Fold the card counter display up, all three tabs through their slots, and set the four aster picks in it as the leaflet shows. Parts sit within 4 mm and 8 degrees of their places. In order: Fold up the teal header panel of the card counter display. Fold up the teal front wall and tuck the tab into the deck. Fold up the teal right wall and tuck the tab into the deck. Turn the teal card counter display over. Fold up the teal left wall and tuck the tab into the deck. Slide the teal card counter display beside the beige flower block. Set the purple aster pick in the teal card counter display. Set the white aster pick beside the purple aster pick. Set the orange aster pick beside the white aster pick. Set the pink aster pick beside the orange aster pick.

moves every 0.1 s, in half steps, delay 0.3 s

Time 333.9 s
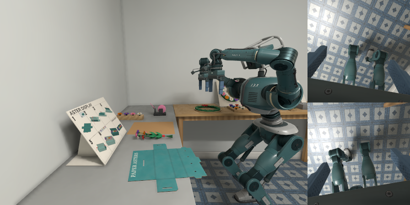C511 R598538550501600500491500600110e628495618 L591531476499600499491500600110e647490426

hold
B501501500
B502503499
B504506498
B507509496
B510513495
B512516494
B514518493
B516520492
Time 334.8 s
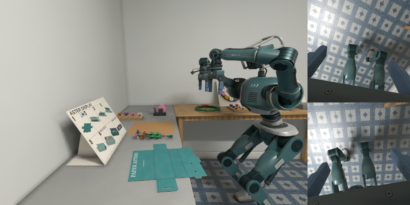C511 R596538547501600500492500600110e626495614 L589531473499600499491501600110e643490423

B517523492
B519526491
B521528490
B523530488
B525532488
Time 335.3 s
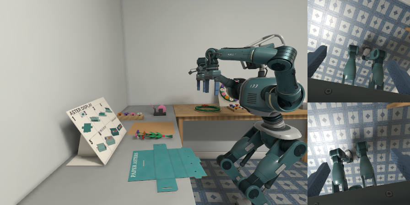C511 R590538538501600500494500600110e621495604 L580531465499600499494501600110e632490412

B526533487
B527535487
B527536486
B528537486
B529538486
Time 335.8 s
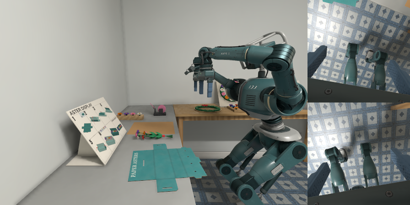C511 R580538526501600500498500600110e614495592 L567531453499600500498500600110e619490400

B530539486
B530539485
B530538485
B530538486
B529538486
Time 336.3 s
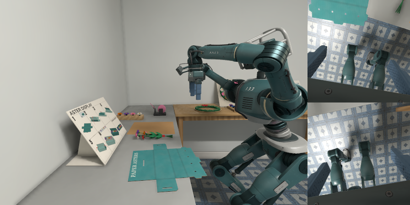C511 R564538509501600500504500600110e602495571 L547531437499600500504500600110e594490379

B529538486
B528537486
B527535486
B526534487
B525532488
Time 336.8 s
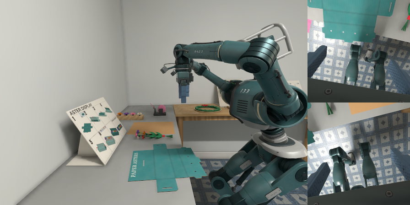C511 R549538495501600500510500600110e590495554 L529531423499600500510500600110e572490363

B523531489
B522529489
B520526490
B519524491
B517522492
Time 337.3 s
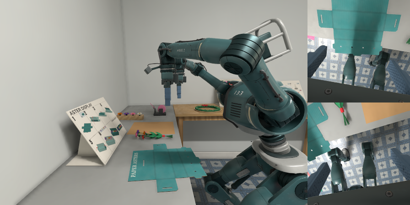C511 R537538484501600500514500599110e582495543 L513531413499600500514500599110e556490353

B514519493
B512516494
B510513495
B508510496
B506508497
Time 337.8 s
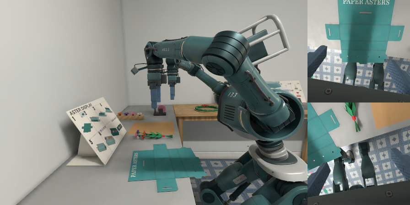C511 R527538476501600500517500598110e574495533 L501531406499600500517500598110e542490344

hold
hold
hold
hold
hold
